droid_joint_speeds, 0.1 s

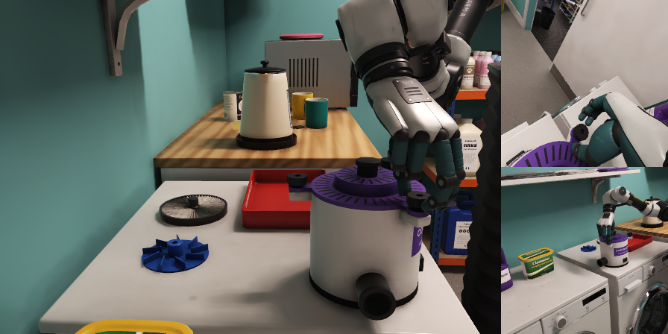R joints 36 18 84 41 -92 -37, 574 -282 170, 0 -1 -100, 74 67 -1, 37, tips 15 20 125, 24 73 126, 6 72 126, -10 41 59, -22 41 54. Torso joints 460. Base. Camera 1108 -276 354, -88 -38 -28, -38 92 -3

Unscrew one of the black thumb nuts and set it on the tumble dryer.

[-0.23, -0.52, 0.28, -1.68, 0.24, 1.74, 0.60, 0.000, 0.000, 0.000, 0.000, 0.000, 0.000, 0.000, 0.000, 0.000, 0.000, 0.000, 0.000, -0.011, 0.015, -0.012, 0.000, 0.000, 0.000, 0.00]
